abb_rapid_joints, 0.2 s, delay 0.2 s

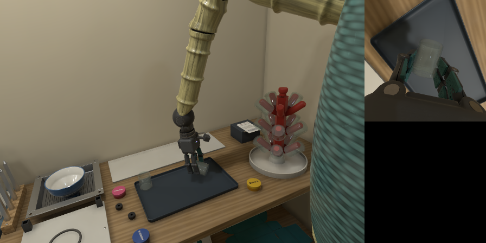R joints 112 -2 9 97 -25 -26 6, 691 -138 71, -13 -7 -99, -40 92 -1, 50. Torso joints 819. Camera 72 430 673, 70 -58 -42, -67 -74 -9
MoveAbsJ [112.2,-2.4,8.9,97.0,-25.2,-25.6,6.2], vmax, fine, tool0;
g_MoveTo 50.5;
Set_torso [818.8];

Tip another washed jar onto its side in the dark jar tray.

MoveAbsJ [107.5,-1.9,9.9,89.4,-23.3,-40.0,3.8], vmax, fine, tool0;
g_MoveTo 41.0;
